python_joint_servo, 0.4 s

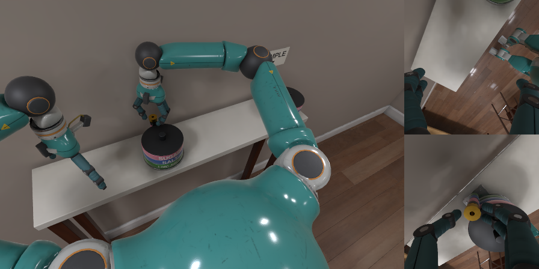R joints 130 47 -79 92 -75 88 23, 515 -17 109, 5 6 -100, -64 -76 -8, 36, tips 0 -27 145, 12 26 147, -12 26 147. L joints 118 88 -58 128 -62 101 -78, 374 227 150, -1 1 -100, -87 -50 0, 126, tips 0 88 137, 12 -87 138, -12 -87 138. Torso joints 372. Base. Camera -36 116 651, 56 -35 -75, -47 -88 6
right.servo_j([2.261, 0.826, -1.380, 1.599, -1.303, 1.535, 0.407])
right.gripper.move(0.036)
right.move_thumb(0.000, -0.027, 0.145)
right.move_index(0.012, 0.026, 0.147)
right.move_middle(-0.012, 0.026, 0.147)
left.servo_j([2.065, 1.527, -1.020, 2.229, -1.088, 1.766, -1.363])
left.gripper.move(0.126)
left.move_thumb(0.000, 0.088, 0.137)
left.move_index(0.012, -0.087, 0.138)
left.move_middle(-0.012, -0.087, 0.138)
torso.move(0.372)
base.move(0.000, 0.000, 0.000)

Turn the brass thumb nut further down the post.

right.servo_j([2.261, 0.827, -1.383, 1.601, -1.306, 1.532, 0.434])
right.gripper.move(0.017)
right.move_thumb(0.000, -0.015, 0.145)
right.move_index(0.012, 0.013, 0.147)
right.move_middle(-0.012, 0.014, 0.147)
